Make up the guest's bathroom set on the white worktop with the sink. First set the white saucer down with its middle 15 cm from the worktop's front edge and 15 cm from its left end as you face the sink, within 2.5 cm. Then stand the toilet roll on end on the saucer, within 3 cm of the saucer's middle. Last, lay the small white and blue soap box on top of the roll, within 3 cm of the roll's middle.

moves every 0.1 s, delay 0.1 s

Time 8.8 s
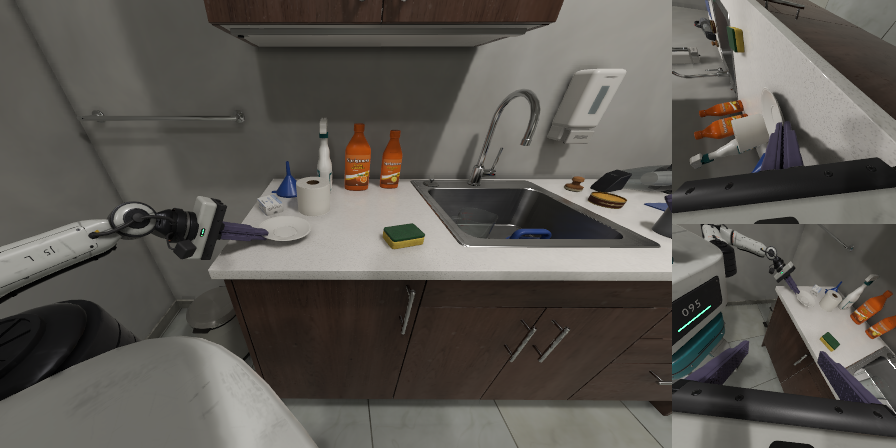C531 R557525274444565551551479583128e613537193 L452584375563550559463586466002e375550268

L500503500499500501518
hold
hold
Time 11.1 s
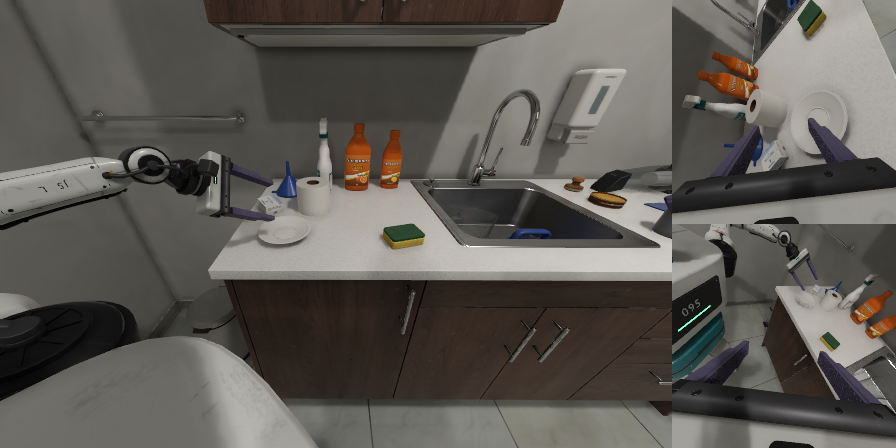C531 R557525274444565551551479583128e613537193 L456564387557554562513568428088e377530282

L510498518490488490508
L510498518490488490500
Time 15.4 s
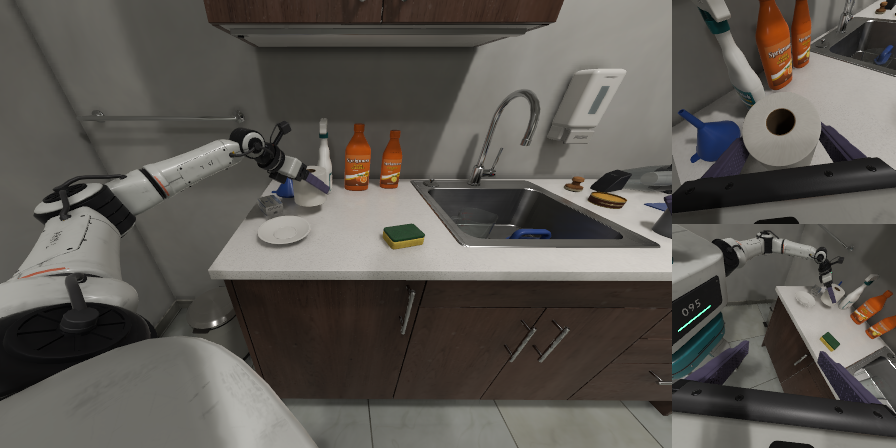C531 R557525274444565551551479583128e613537193 L482568424550563560577500436102e403542326

hold
L500500500
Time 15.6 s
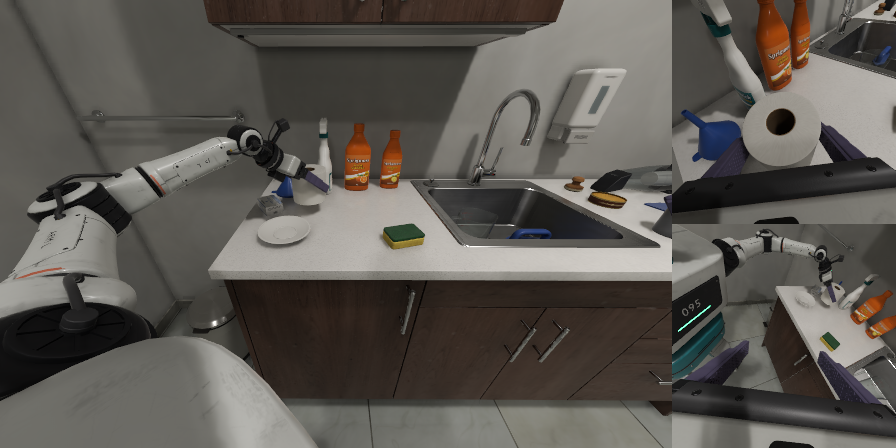C531 R557525274444565551551479583128e613537193 L481567423550563560577500436102e402541325

hold
L499500499500500500497
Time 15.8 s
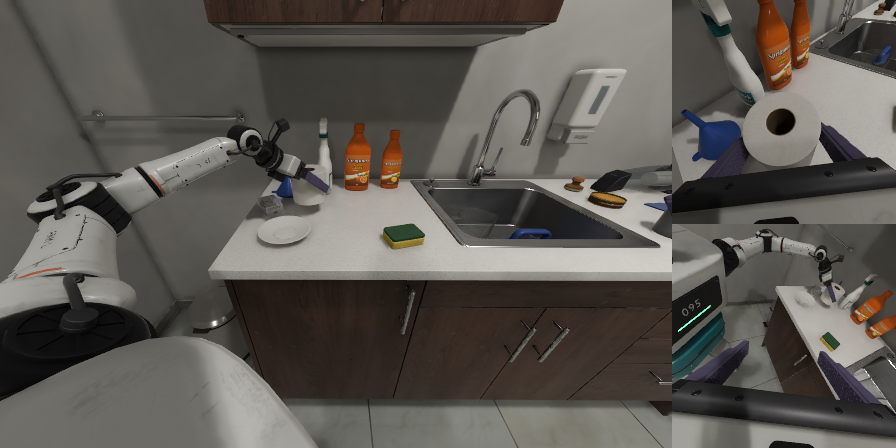C531 R557525274444565551551479583128e613537193 L482567423550563560577500436102e402541325

L495499491500498500500
L490500481500495500500
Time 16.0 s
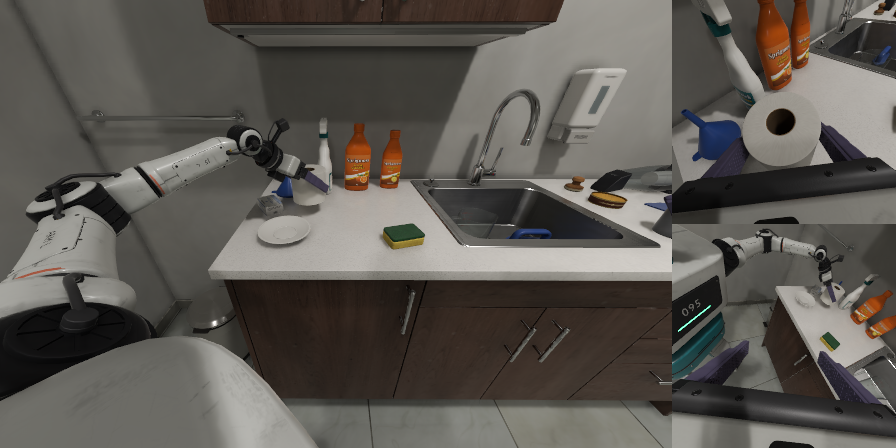C531 R557525274444565551551479583128e613537193 L481567423550563560577500436102e402541325

L485500469500492500500e476478474
L481500461500490500500
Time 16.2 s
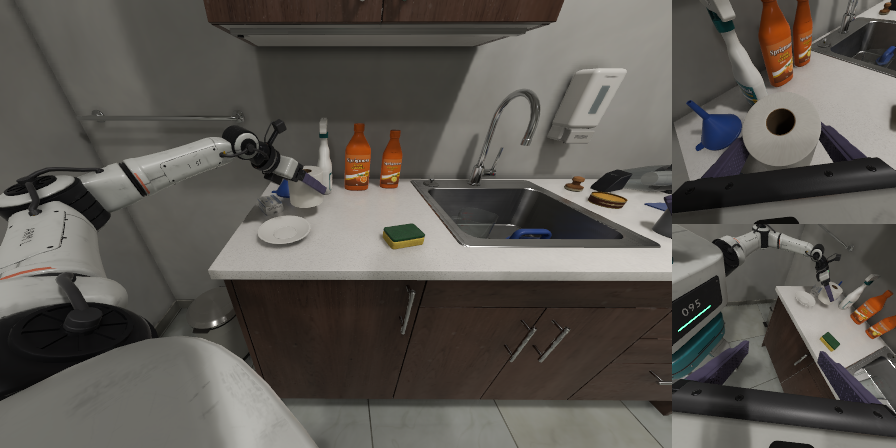C531 R557525274444565551551479583128e613537193 L478567418547562563580501440102e398538321

L479500457500489500500
L479502455500489500500
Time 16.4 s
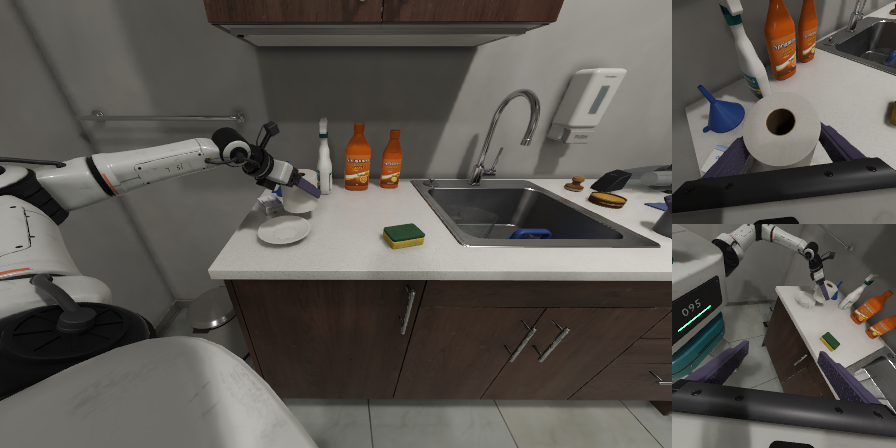C531 R557525274444565551551479583128e613537193 L474567409541562567585501447101e393532314

L479504456499490500500
L481505461499491500500
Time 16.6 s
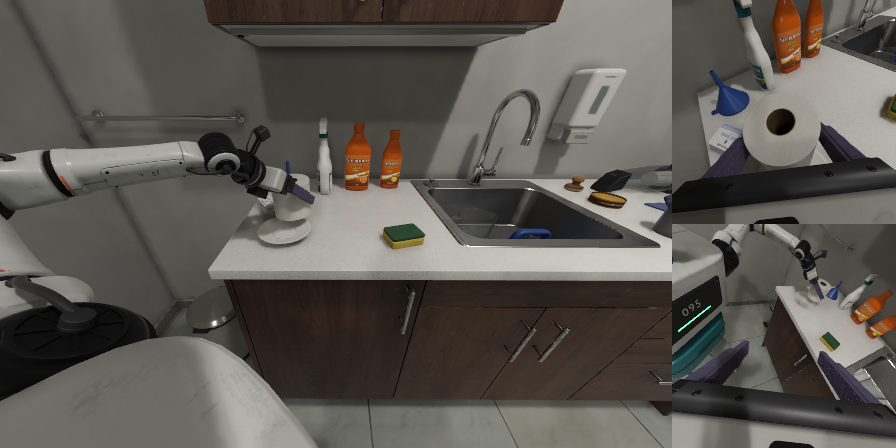C531 R557525274444565551551479583128e613537193 L469568399536562570589501454101e388526306

L488511475499494500500
L495518490
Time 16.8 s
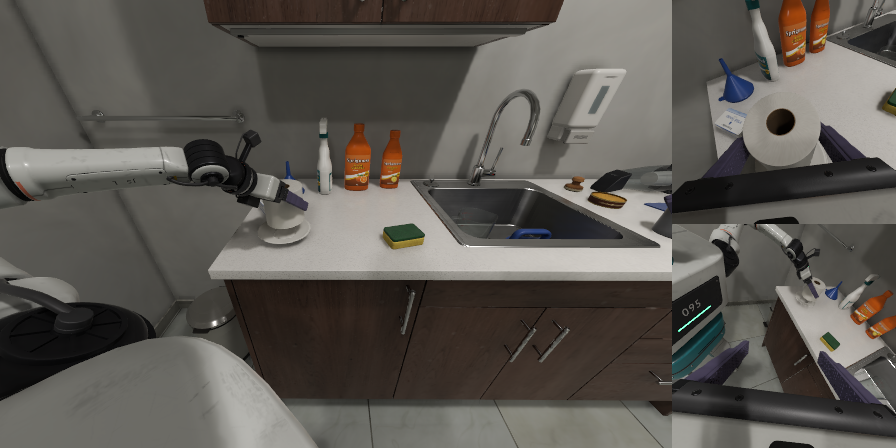C531 R557525274444565551551479583128e613537193 L465569391531562572592500460101e385522298

L499518498
L499512500
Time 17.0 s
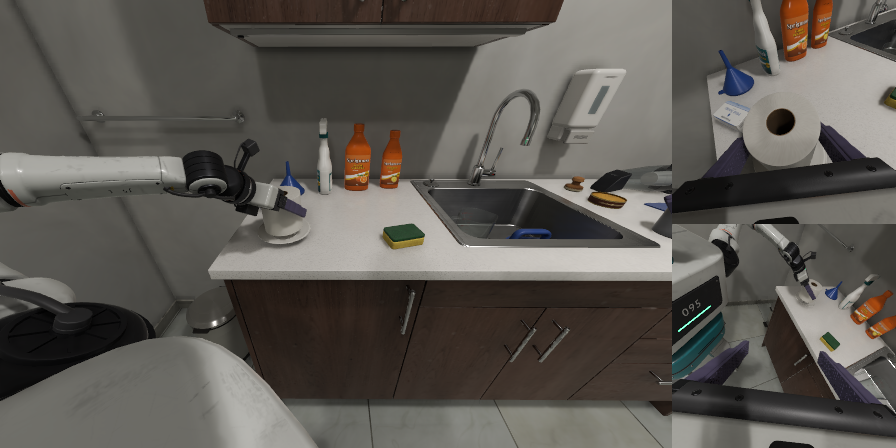C531 R557525274444565551551479583128e613537193 L465574390531562572592500461101e384521296

L500505499
hold
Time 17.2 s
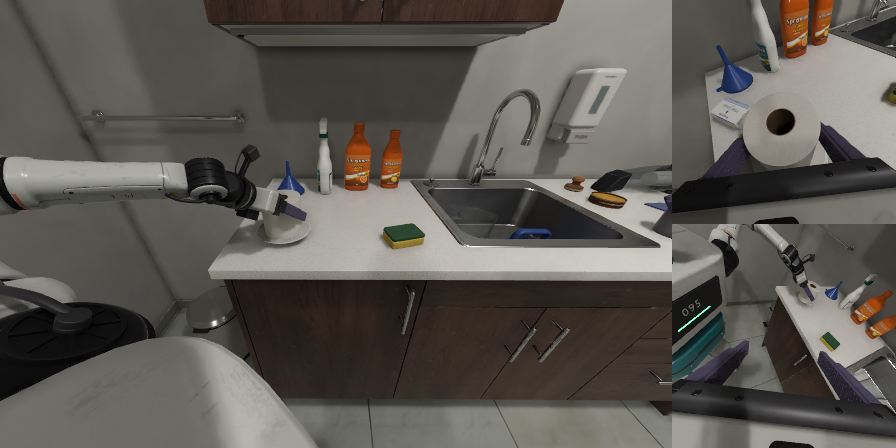C531 R557525274444565551551479583128e613537193 L465576390531562572592500460101e384522297

hold
L500500500500499500500
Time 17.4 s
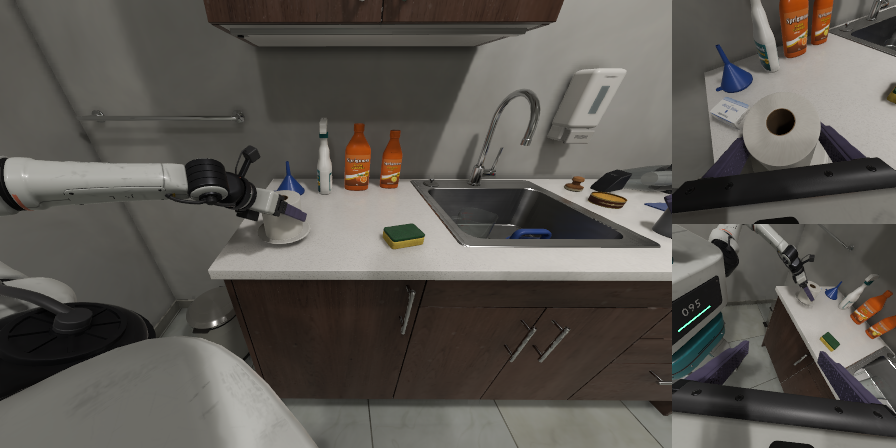C531 R557525274444565551551479583128e613537193 L465576389531563572592500460101e384522297

hold
hold
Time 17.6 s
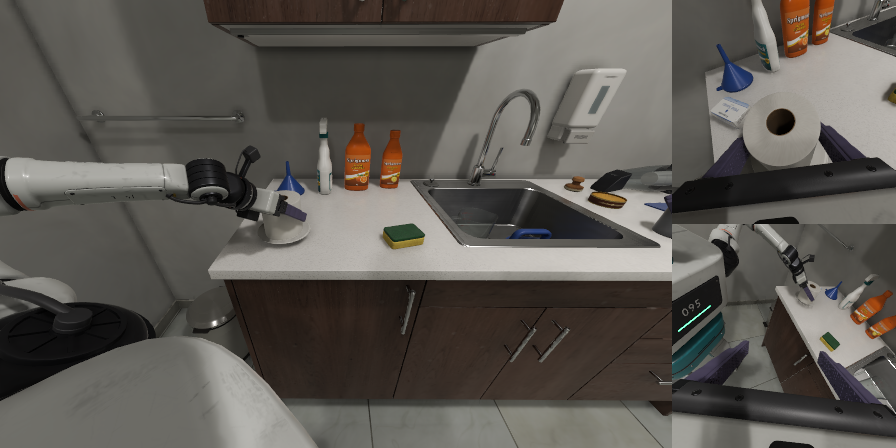C531 R557525274444565551551479583128e613537193 L465576389530563572592500461101e384522297

L500500500500500500527
hold
hold
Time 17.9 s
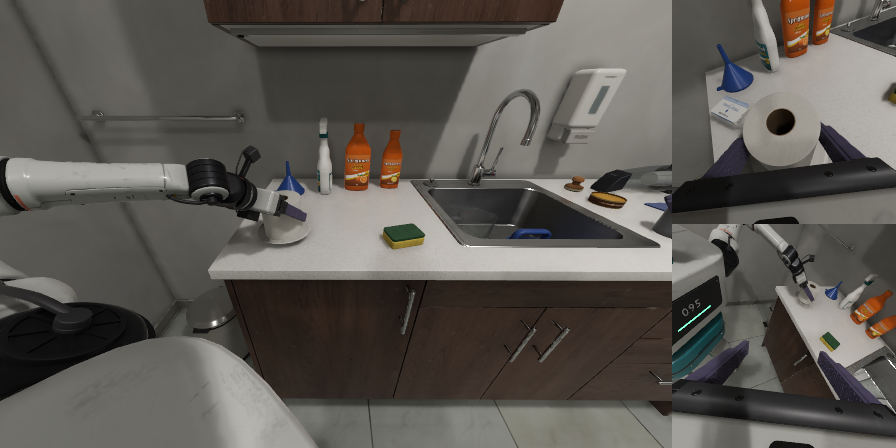C531 R557525274444565551551479583128e613537193 L465576390530562572592500461101e384522297

hold
hold
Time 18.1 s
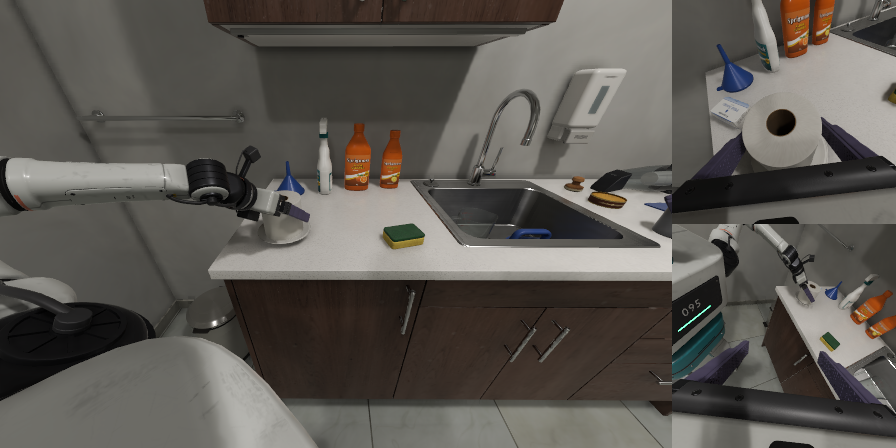C531 R557525274444565551551479583128e613537193 L465576390530562572592500461128e384522297

hold
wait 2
L497492493
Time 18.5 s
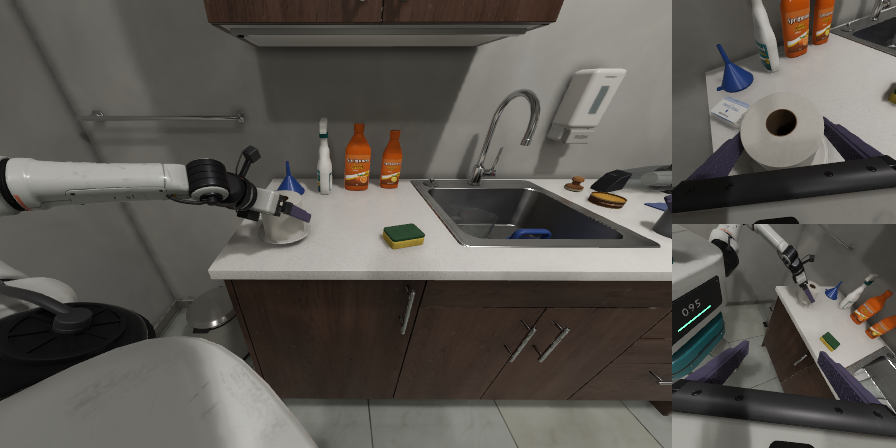C531 R557525274444565551551479583128e613537193 L465576390530562572592500461128e384522297

L494482485
L491474478
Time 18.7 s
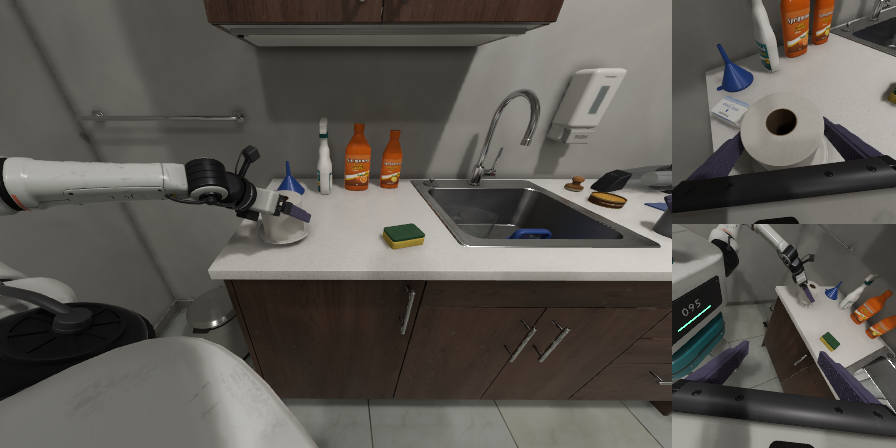C531 R557525274444565551551479583128e613537193 L464575388530563572592500461128e384521296

L489470475
L487466477500502500500
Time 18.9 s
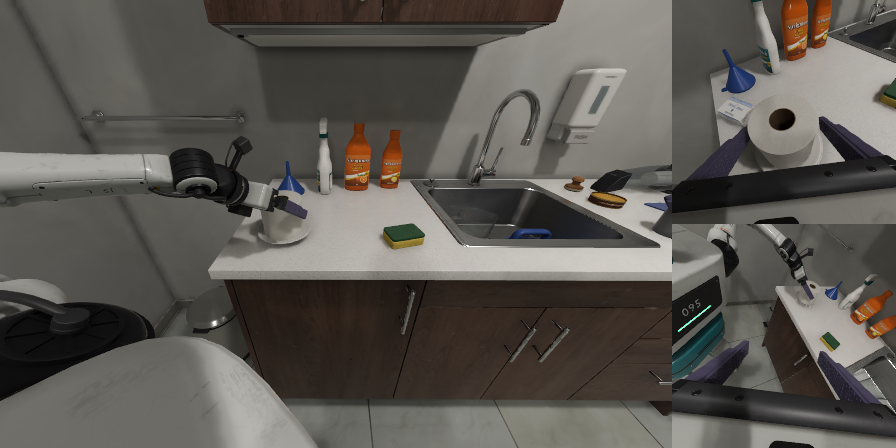C531 R557525274444565551551479583128e613537193 L462569384530562572592500461128e382519290

L487464484500504500500
L488467506500508500500e497505491
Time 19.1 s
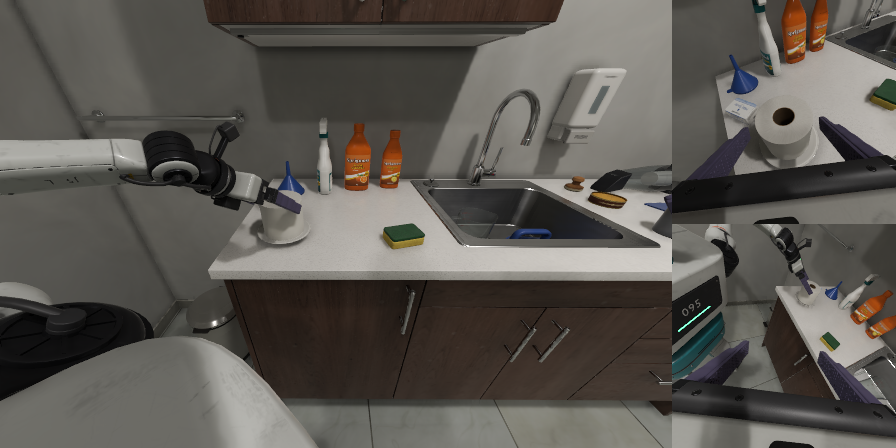C531 R557525274444565551551479583128e613537193 L459562379531562572592500461128e381516282

L488471530500512500500e498515515
L487478543499514500500e500520531
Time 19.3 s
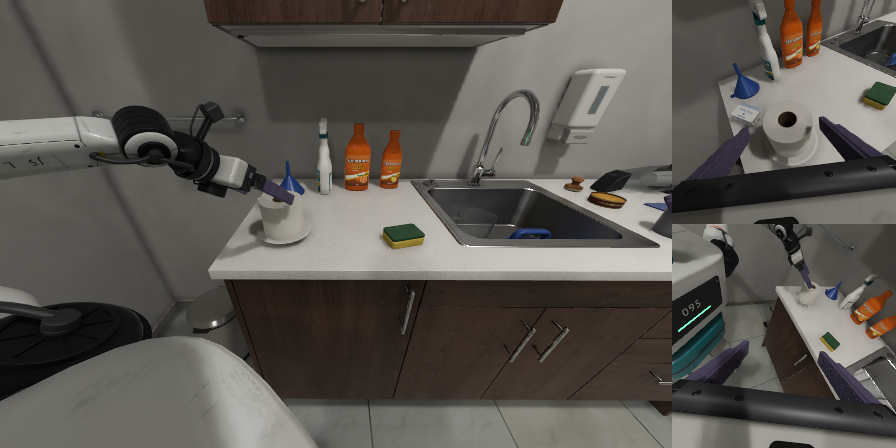C531 R557525274444565551551479583128e613537193 L456554379534562570590501456128e380517279

L484484545500515500500
L478495542501515500500
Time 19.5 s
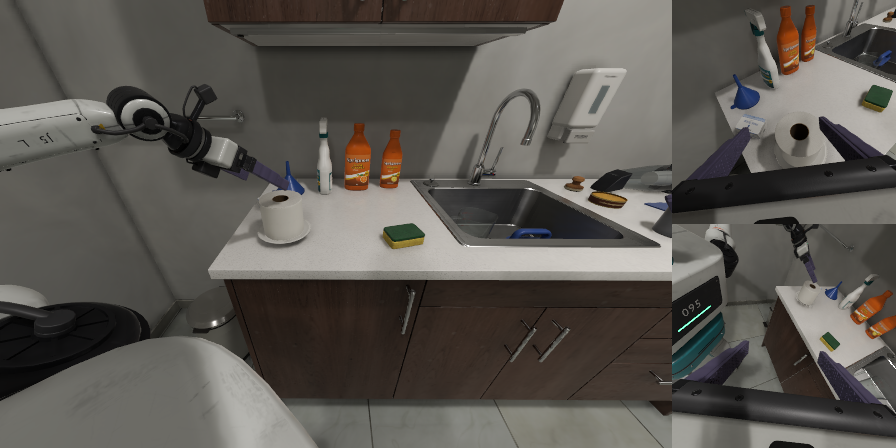C531 R557525274444565551551479583128e613537193 L454549388542563566585500447128e380521285

L472506538501515500500
L467518532501515501500
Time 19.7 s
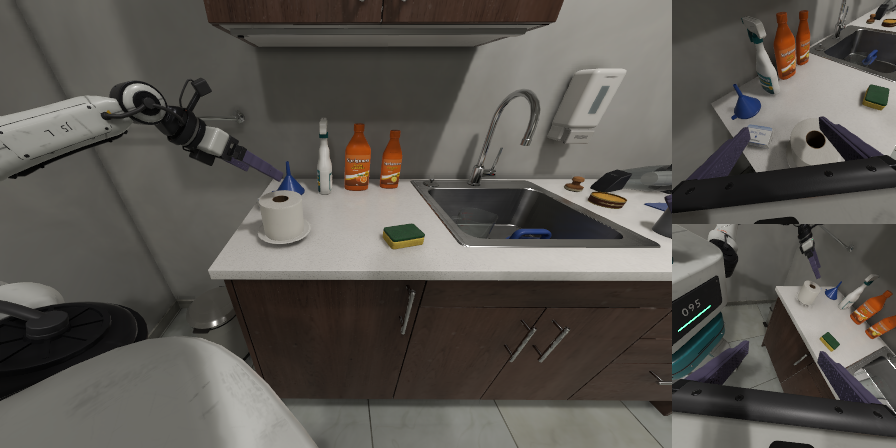C531 R557525274444565551551479583128e613537193 L449548397550563560577499437128e381526293

L465527526501513501500
L468533523501511501500
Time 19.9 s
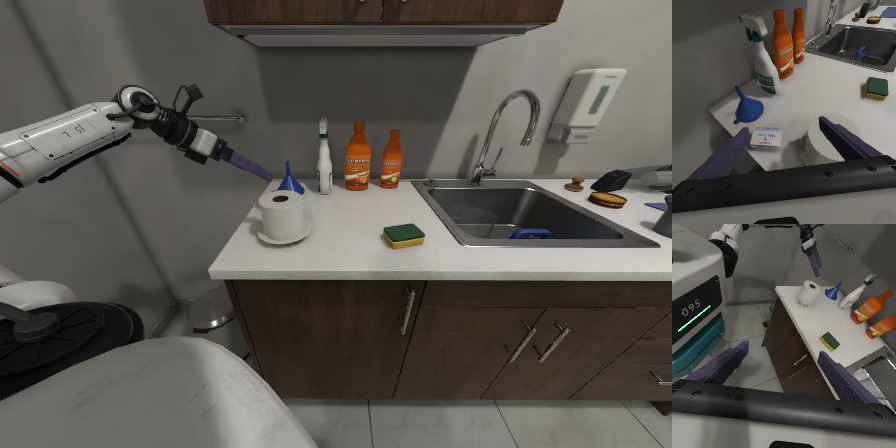C531 R557525274444565551551479583128e613537193 L443551404557562554569499428128e383531299

L475537523500510501500
L488540522500507501500
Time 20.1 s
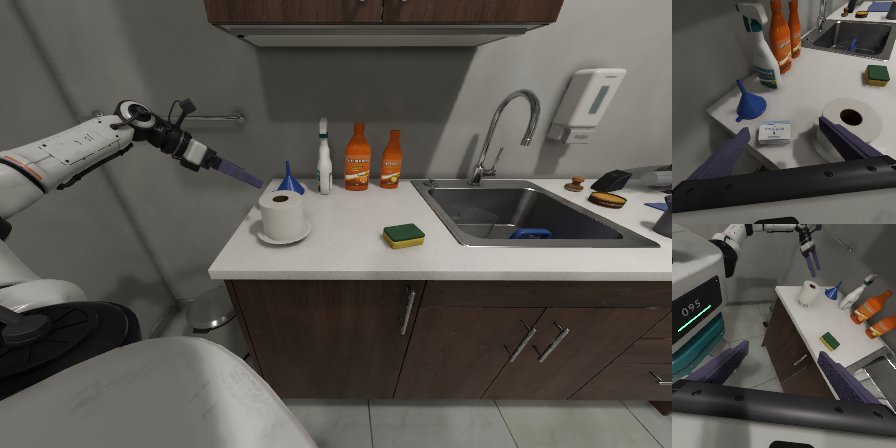C531 R557525274444565551551479583128e613537193 L436558409561562549562500422128e385534304

L501540519501504501500
L507530514501502501500
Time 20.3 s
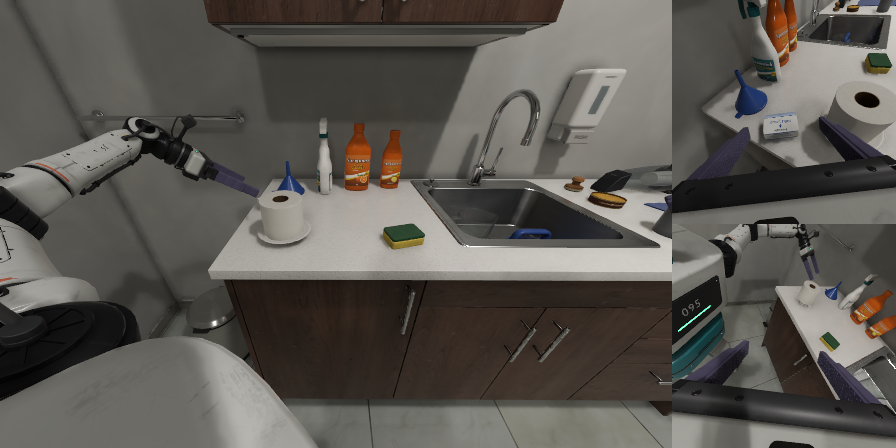C531 R557525274444565551551479583128e613537193 L433567414565562544557499418128e389537310

L507520509
L504510505
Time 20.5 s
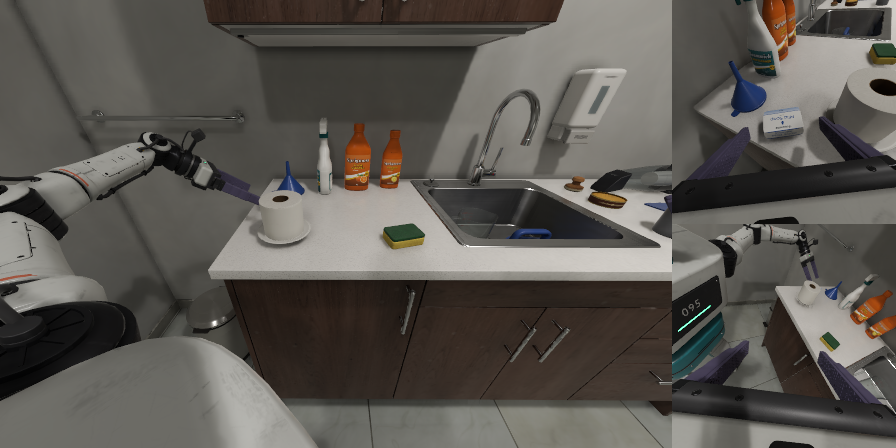C531 R557525274444565551551479583128e613537193 L434574417565562543555500416128e391538313

hold
L500500500
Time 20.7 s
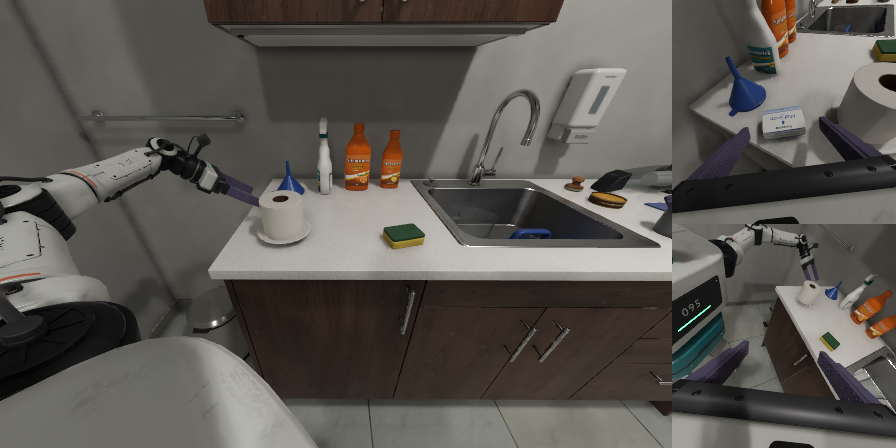C531 R557525274444565551551479583128e613537193 L435577418565562543555500417128e392538314

hold
L501501501
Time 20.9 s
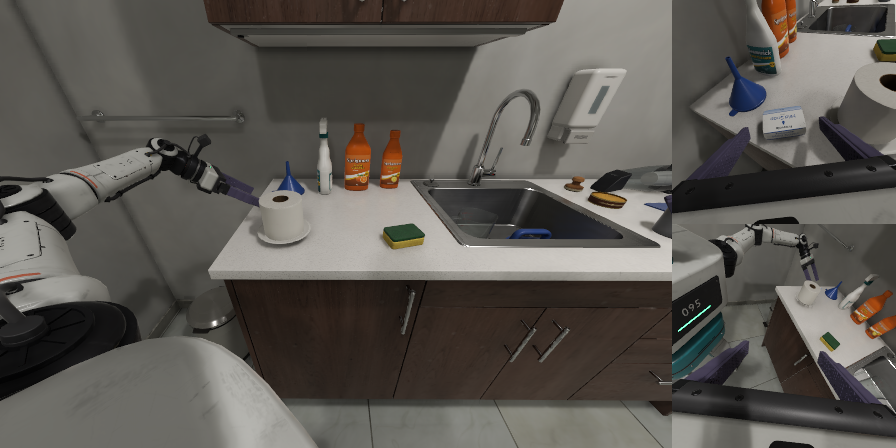C531 R557525274444565551551479583128e613537193 L436577419565563543555500417128e392538314

L506506505
L512513509
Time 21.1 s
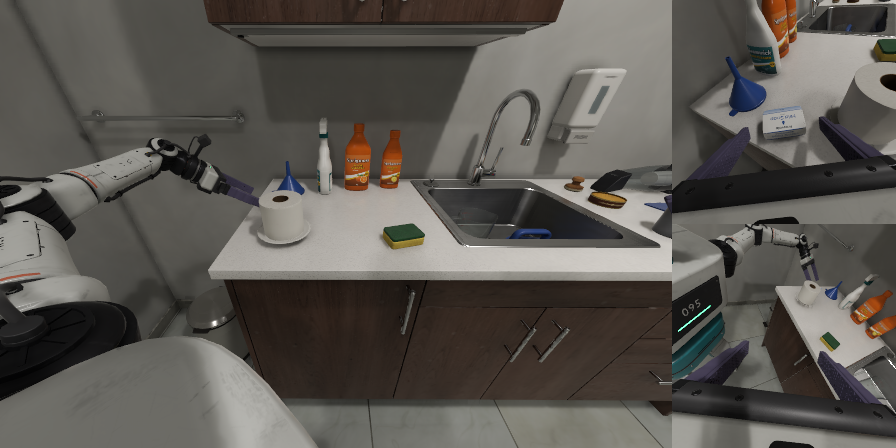C531 R557525274444565551551479583128e613537193 L436577419565563543555500417128e392538314

L517517511
L517517512
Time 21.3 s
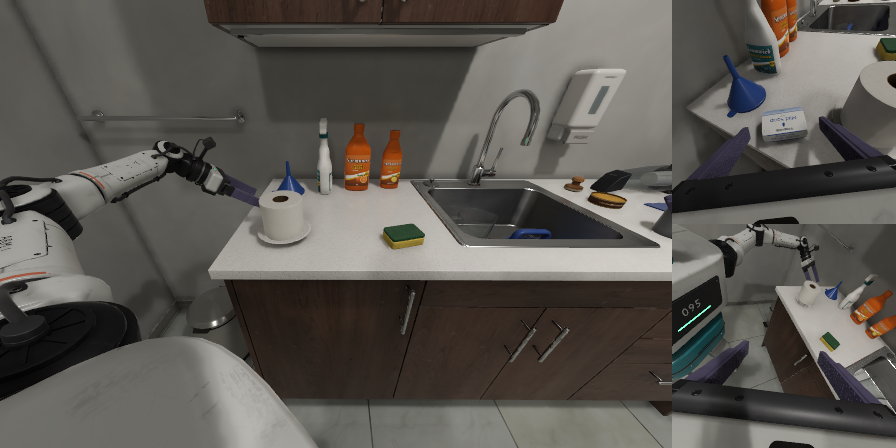C531 R557525274444565551551479583128e613537193 L438579421565563543555500417128e393539316

L515515511
L512511508
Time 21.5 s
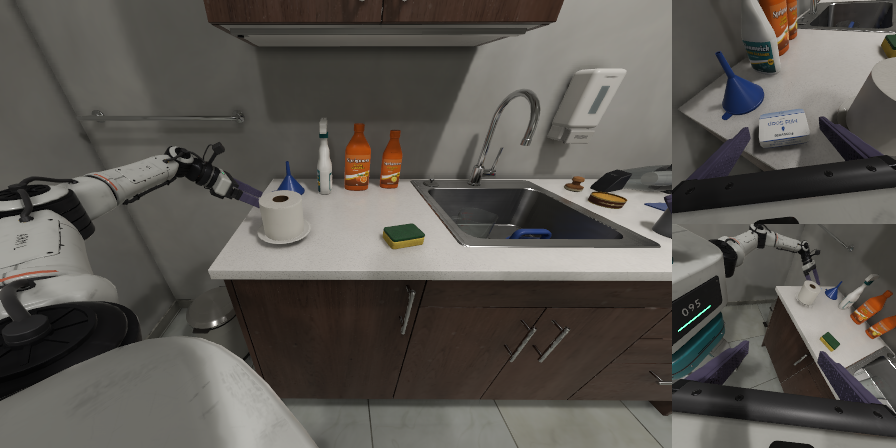C531 R557525274444565551551479583128e613537193 L442583423565563543555500417128e396540319

L507506504
hold
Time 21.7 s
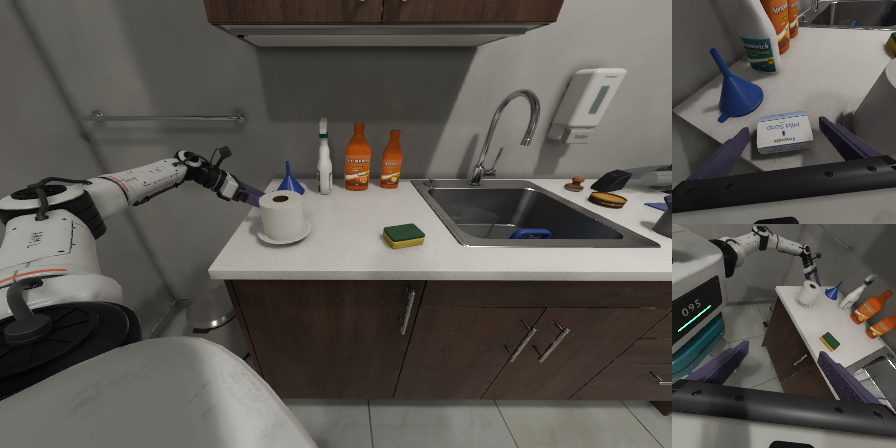C531 R557525274444565551551479583128e613537193 L445586425565563543555500417128e397541321

hold
L499500500500500500460
L500500500500500500460
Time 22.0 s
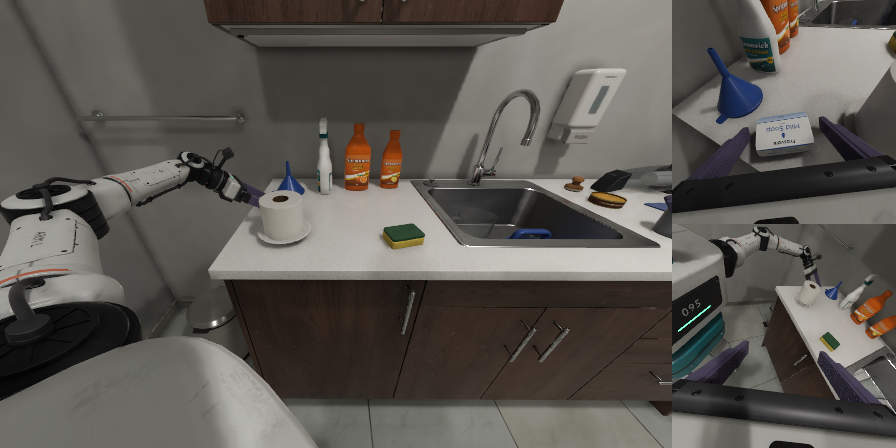C531 R557525274444565551551479583128e613537193 L445586425565563543555500417128e398541321

L500500500500500500460
hold
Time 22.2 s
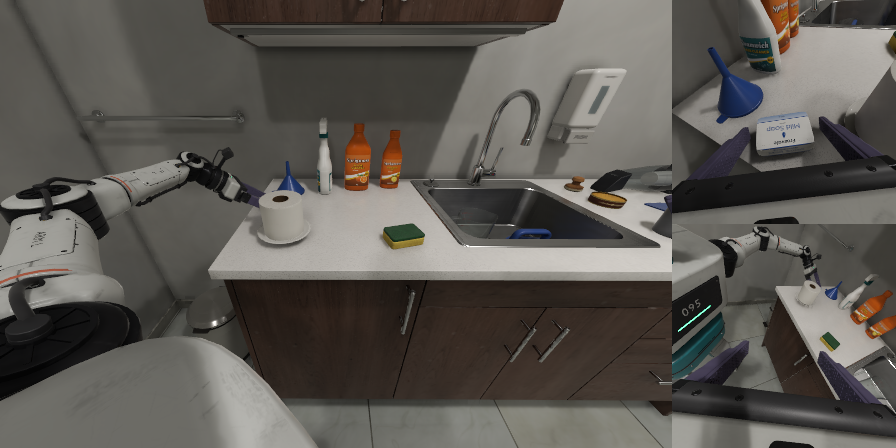C531 R557525274444565551551479583128e613537193 L445586425565563543555500417128e398541321

L500500500500500500460
L500500500500500500460
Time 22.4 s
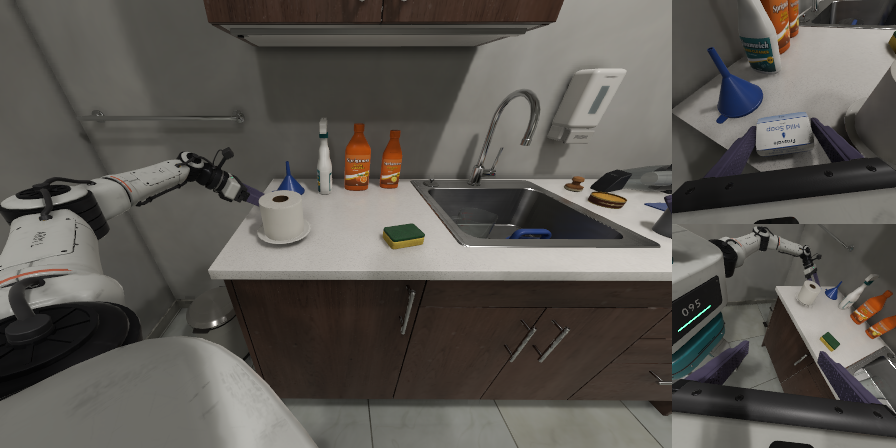C531 R557525274444565551551479583128e613537193 L445586425565563543555500417091e398541321

L500500500500500500490
L500500500500500500490
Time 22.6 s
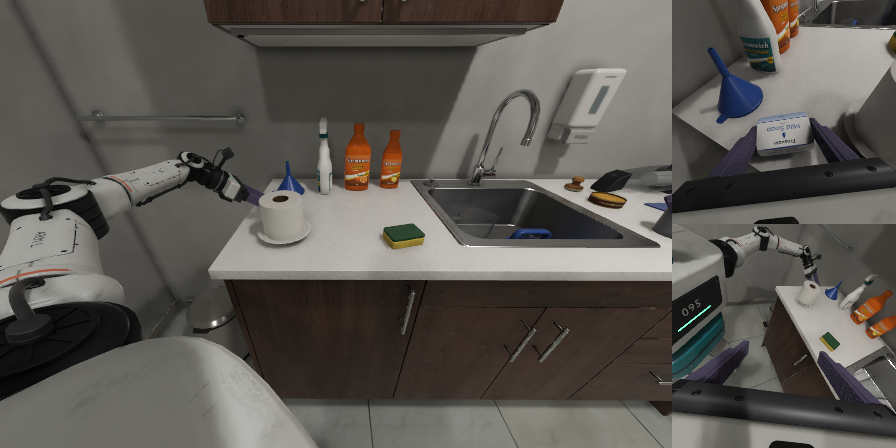C531 R557525274444565551551479583128e613537193 L445586425565563543555500417091e398541321

L500500500500500500490
L500500500500500500490
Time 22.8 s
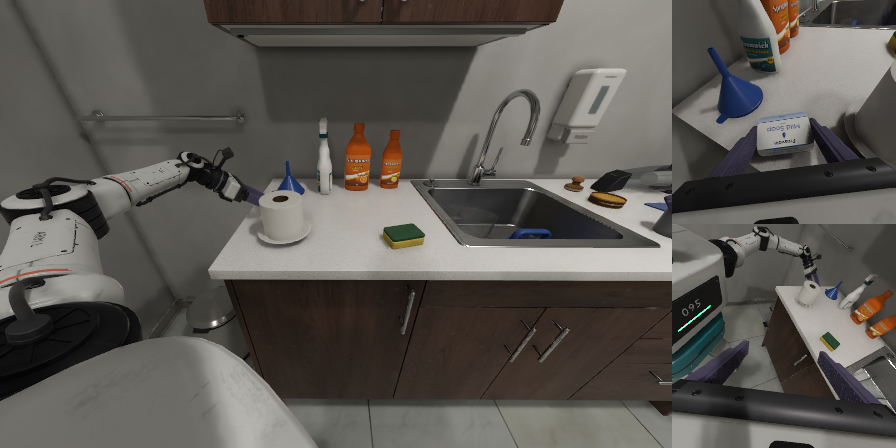C531 R557525274444565551551479583128e613537193 L445586425565563543555500417090e398541321

L500499500500500500490
L500492499500500500490
L501483498
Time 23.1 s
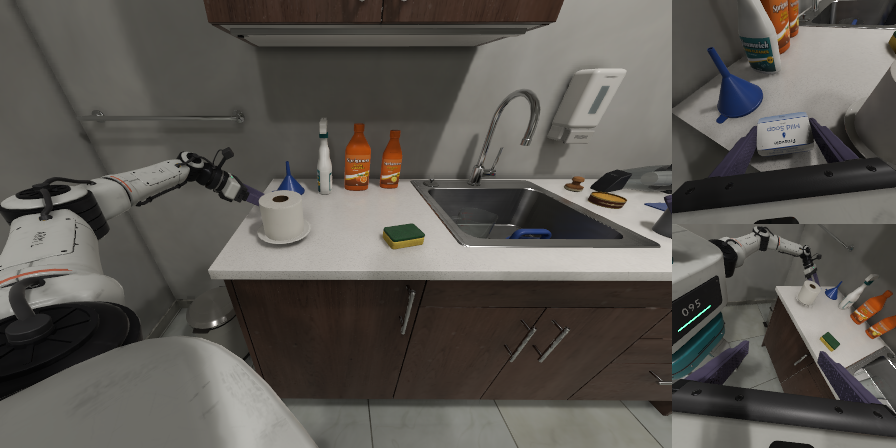C531 R557525274444565551551479583128e613537193 L445586425565563543555500417090e398541321

L504476494
L506475489
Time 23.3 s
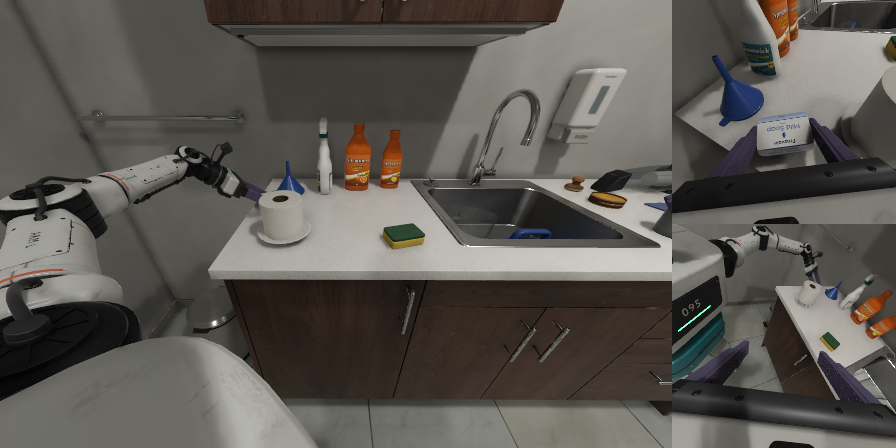C531 R557525274444565551551479583128e613537193 L446582425565563543556500417090e397540320

L505480489
L504486492
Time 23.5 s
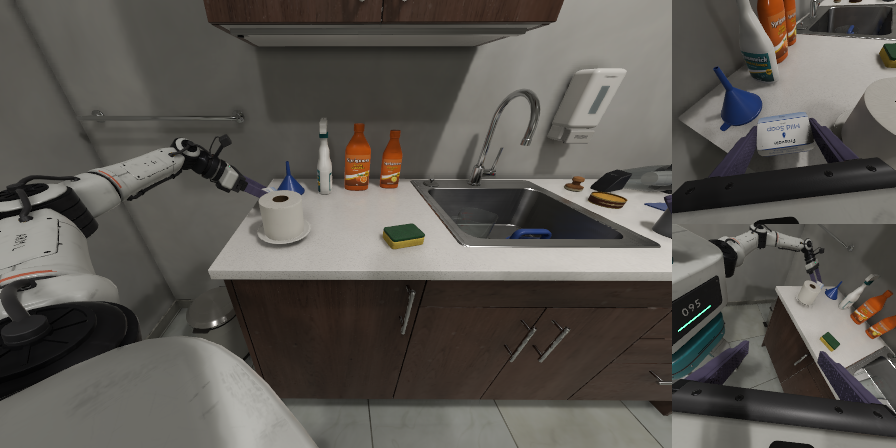C531 R557525274444565551551479583128e613537193 L447576422564563544556501417090e395539319

L503493496
L501497498
